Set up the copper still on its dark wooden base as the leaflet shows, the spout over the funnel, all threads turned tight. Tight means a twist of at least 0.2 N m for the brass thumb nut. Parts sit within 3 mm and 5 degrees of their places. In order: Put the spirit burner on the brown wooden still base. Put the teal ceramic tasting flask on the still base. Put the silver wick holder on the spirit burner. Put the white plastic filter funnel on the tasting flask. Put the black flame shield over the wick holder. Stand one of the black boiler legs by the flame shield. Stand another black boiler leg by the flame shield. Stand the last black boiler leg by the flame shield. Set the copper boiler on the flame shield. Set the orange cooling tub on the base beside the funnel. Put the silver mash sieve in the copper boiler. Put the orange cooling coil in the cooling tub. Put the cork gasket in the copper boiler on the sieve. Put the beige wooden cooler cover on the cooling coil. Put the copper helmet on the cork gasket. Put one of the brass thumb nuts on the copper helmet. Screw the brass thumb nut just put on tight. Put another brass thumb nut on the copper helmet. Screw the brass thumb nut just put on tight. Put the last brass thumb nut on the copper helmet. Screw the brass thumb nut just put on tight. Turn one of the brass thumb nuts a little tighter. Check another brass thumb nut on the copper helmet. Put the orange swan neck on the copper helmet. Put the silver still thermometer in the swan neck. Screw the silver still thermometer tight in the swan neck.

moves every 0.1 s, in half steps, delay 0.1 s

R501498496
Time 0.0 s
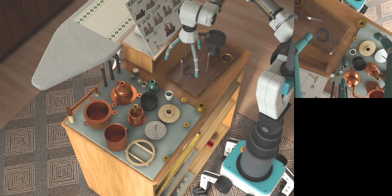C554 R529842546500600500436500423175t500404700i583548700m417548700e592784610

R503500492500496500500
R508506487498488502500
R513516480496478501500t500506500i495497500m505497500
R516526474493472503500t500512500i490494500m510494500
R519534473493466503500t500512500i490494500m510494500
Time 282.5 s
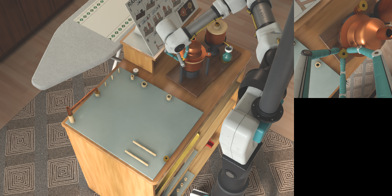C554 R524856559525593526589488456021t500483698i516509699m487509698e588748548

R500496498536634537500i490495497
R500496498538642539500i489496497m506493498e510518500
R500498498540644539500i489497497m506493498
R500498498540646539500e508516499
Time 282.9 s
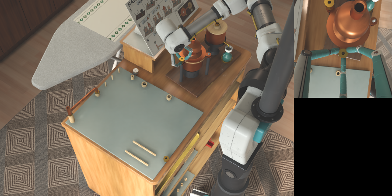C554 R523855559525593526536516408021t500483698i516508699m487509698e589751548

R500498498540646541500t500507498i489497497m507492497
R500498498540648541500i491498497m506492497
R502498498540648541500e508514499
R503498496540648539500
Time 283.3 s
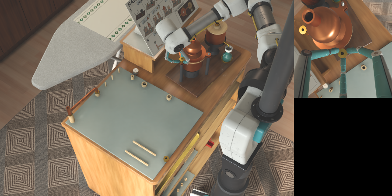C554 R523856559525593525457534416021t500482699i513509698m486508698e590754548

R501496496540646539500i494497499m506492498
R501496496540646539500
R501496496540646539500i496496499e511518498
R501496496542648541500
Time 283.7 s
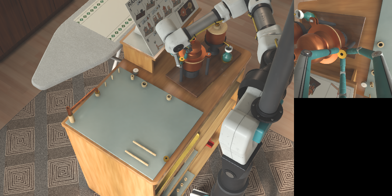C554 R523856559525593525407530481021t500482699i513510698m485508699e591756547

R503498496542648541500i496494499m508492496e506512499
R503498496540646539500
R503498496540646539500t500509497i495493498m510491495
R501498496540646541500t500510497i492493498m511489495
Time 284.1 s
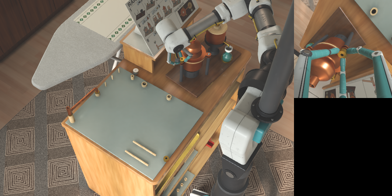C554 R523855559525593526419506558021t500483698i514509698m485508699e592758547

R501498496540648541500t500510497i490492497m512488494
R501498494540646541500m512487494e507516497
R501498496540646541500t500507498i493494497m510490495
R501498496540646539500t500502500i497498499m503496499
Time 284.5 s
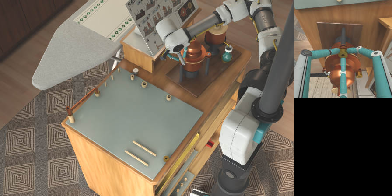C554 R524856559525593525485478596020t500484697i514509699m486510699e593761547

R499498496538640539500t500499501i500500499m499499500
R499498496530604527500t500498501i501500500m498499500
Rt500498500i501501500m498500500
R500496498509526508500t500497500i501501500m498500500
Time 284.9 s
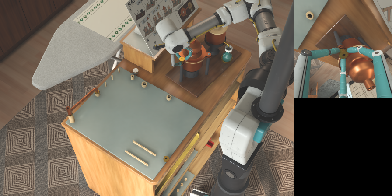C554 R523856559525593526547465581025t500482698i516510699m483510700e594764546

Rt500497500i502502500m497501500e504496501
hold
Rt500498500i503501500m497502499
Rt500498501m498502500
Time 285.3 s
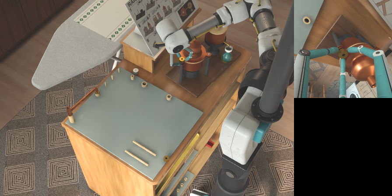C554 R524856559525593526551465579031t500479698i518511699m480511700e594763546

R501496496498494498500t500498501i503501501
R501498496488456488500t500498501
R501498496478414476500
R499498496467380466500e495482503
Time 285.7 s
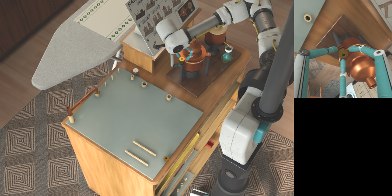C554 R524856559525593526534467588036t500476700i521512700m479513700e594763546

R498496498464362462500
R500496498462356459500
R500496498462354461500
R501498496460354459500e500482502
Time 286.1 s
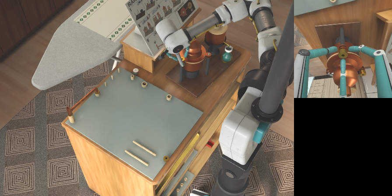C554 R523855559525593526458486590036t500476700i521512700m479513700e593760547

R503498496460354459500
R501498496460354459500
R500498498460354459500e498482502
R500498498460354459500
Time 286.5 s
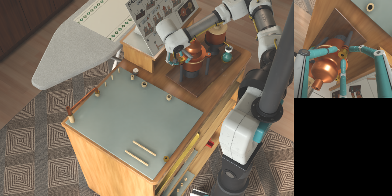C554 R523856559525593526407516533036t500476700i521512700m479513700e592758547

R500498498462354459500
R500496498462354459500e498482502
R501498496460352459500
R501496496460352459500
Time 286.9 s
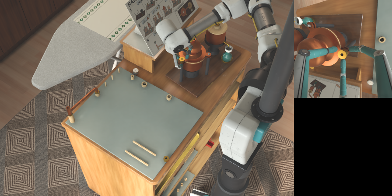C554 R523856559525593526424536446036t500476700i521512700m479513700e591755547

R501498496460354459500e496482501
R501496496460354459500
R500496498460354461500
R500496498460354461500e494484501
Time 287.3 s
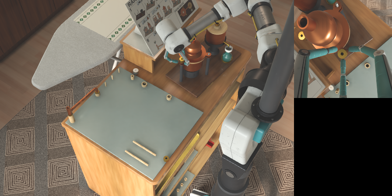C554 R524856559525593526484530406036t500476700i521512700m479513700e590752548

R500498498460354461500
R501498496462352459500
R501498496462352459500t500503500i497498500m503498500e492482501
R501498496462352459500t500509500i492495500m508495500
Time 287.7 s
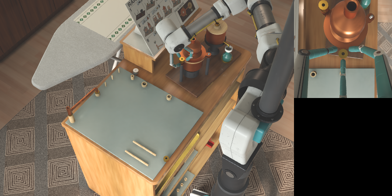C554 R524856559525593526561506421035t500477700i520512700m480512700e589750548

R500496498464362462500t500502499i497498499m503498499
R501496496472400473500t500507498i491495497m509495497
R501496496486452487500t500510497i487492495m514493495
R500496498505520507500t500513496i484490494m516491494
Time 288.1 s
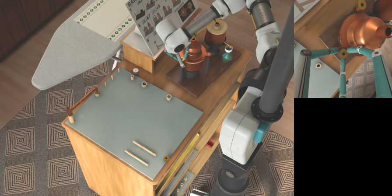C554 R524856559525593526594483470022t500483699i514510699m486508698e588748548

R499496496521576522500t500507498i490492496m509495497e502506500
R499496496531614532500
R500496498536634537500m508493497
R500496498538642539500i489494496
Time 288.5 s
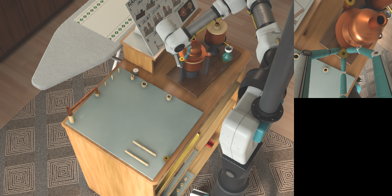C554 R524856559525593526570501429021t500483699i515508699m487509698e589749548

R500496498540646539500e510514500
R500496498540646539500t500509497i487495496m508491497
R500498498540646539500t500508498i489496497m506492498
R500498498540646539500t500509497i488496497m508490497
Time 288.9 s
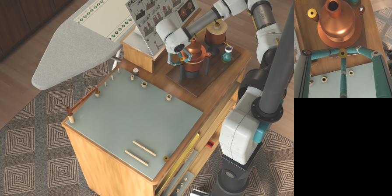C554 R523856559525593526497527404021t500482699i514508698m487510698e590752548

R500498498540648539500t500510497e506518499
R500498498540648539500t500509497i491497497m506491497
R500496498542648541500i492496498m506491497
R503496496542646541500i493496498e508512499
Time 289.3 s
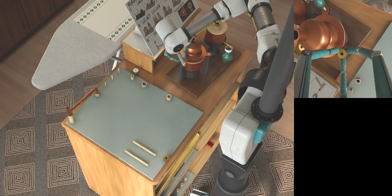C554 R523856559525593525426535443021t500482699i513509698m486508699e591755547

R503496496542646539500
R503496496540646539500
R502498498540648539500t500510497i493494499m508491497
R502498498540648541500
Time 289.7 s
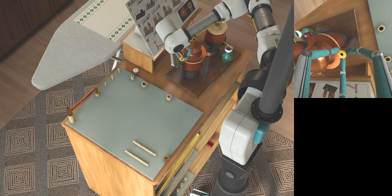C554 R523856559525593526404520521021t500483699i513509698m485508699e592757547

R503498496540648541500e509518497
R503500496540646541500t500510497i490493497m510489495
R501500496540646539500t500511497i487492496m512487494
R501500496540646539500i486493495m512485493e507518497
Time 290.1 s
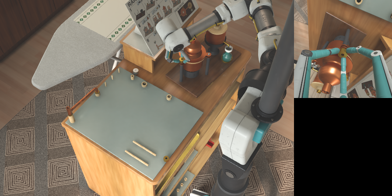C554 R523855559525594525447491584021t500484698i514508699m486510700e593760547

R501498496540648539500t500508497i489495496m509489495
R501498496542648539500t500503499i496499499m502495499
R499498496540640539500t500499500i500501500m498499500e507518497
R498498498530604529500t500498501i499502500m498500500
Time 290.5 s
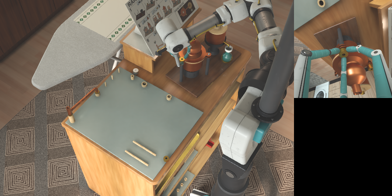C554 R524856559525593525525468592022t500483698i517506699m486510700e594763546

Rt500498500i499503500m498501500
Rt500497500i500503500m498501500
Rt500495500i504503500m495502500
Rt500495501
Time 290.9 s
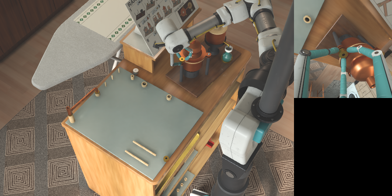C554 R524856559525593525550465579029t500479698i518510699m483512700e594763546

R499498496t500497501i503502500m496500500
hold
hold
R499494496
R495478491
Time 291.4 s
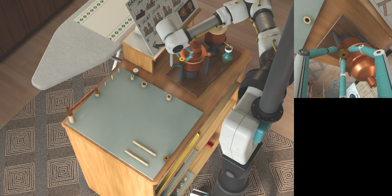C554 R523856559525593526550465579035t500476699i521512699m479512700e594764546

R492458487
R490434476500494500500
R488422463496484497500t500499500i501501500e501470504
R485448431488460496500e495476503
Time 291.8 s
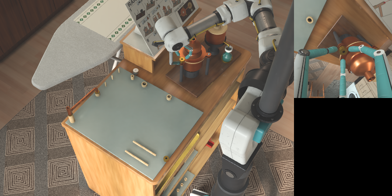C554 R522848556524594526548465581036t500476699i521512699m479512700e594761547

R481486397483438493500
R477522372477422490500
R474538362475414490500
R475544358473412489500
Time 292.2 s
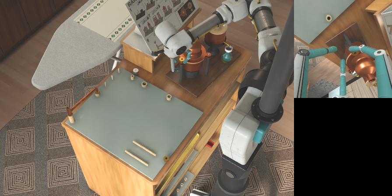C554 R518848539519595524514473595037t500475699i522513699m479512700e590761547

R475546358473410489500
R473548356475410490500e450528494
R473548356475410492500e443528490
R473548356477410492500e441528490
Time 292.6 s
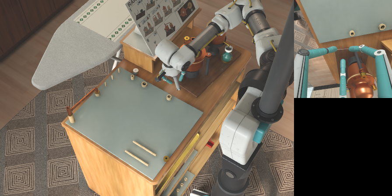C554 R514856517514597519465487593037t500475699i522513699m479512700e582766546

R475548358479410494500e436532485
R475546358480408497500
R473546358480408497500
R473548358482408497500
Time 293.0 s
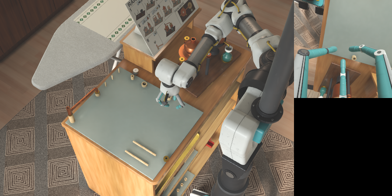C554 R510864495509599514425497566037t500475699i522513699m479512700e570771543

R473548358482408499500
R475548358484408501500e421538462
R475548358484408501500e418534458
R473546358485408504500e417532454
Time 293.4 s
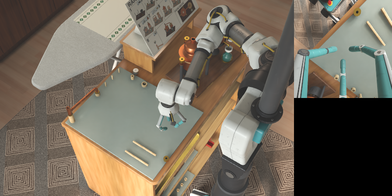C554 R505872473504600508402502522037t500475699i522513699m479512700e556778537

R474550362485410504500e417534448
R479562383488424502500
R485572410489442502500
R489572445494464501500
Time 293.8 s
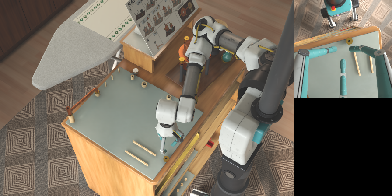C554 R501881453501600503402501478037t500475699i522513699m479512700e544784528

R497562471
R498540488498492502500
hold
hold
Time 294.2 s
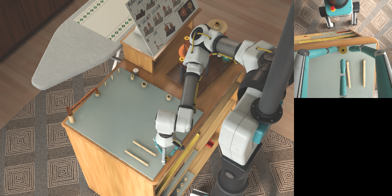C554 R501889450500600501405500470037t500475699i522513699m479512700e543788525

hold
hold
R500514498
R502528500
R502536500
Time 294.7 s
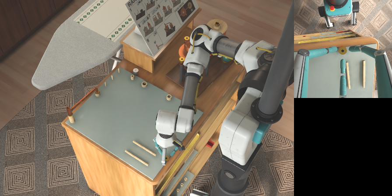C554 R500890450500600500404500470037t500475699i522513699m479512700e543789525

R500536500
R500526498
hold
hold
